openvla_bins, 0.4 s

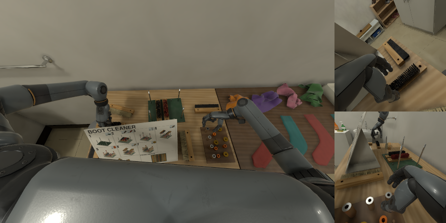R 263 98 707, -29 80 52, -83 -48 27, 49, tips 17 14 124, 26 79 125, 6 79 125, -13 40 67. L -373 51 711, 0 35 94, 8 -93 35, 56, tips 16 -11 123, 27 -83 124, 6 -83 124, -13 -40 66. Base. Head 4 60. Camera 741, 0 -50 -87

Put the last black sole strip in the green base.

128 128 128 128 128 128 132 128 128 128 128 128 128 128 128 128 128 128 128 117 144 147 130 118 110 151 128 128 128 128 128 128 128 128 128 128 128 128 128 128 128 128 128
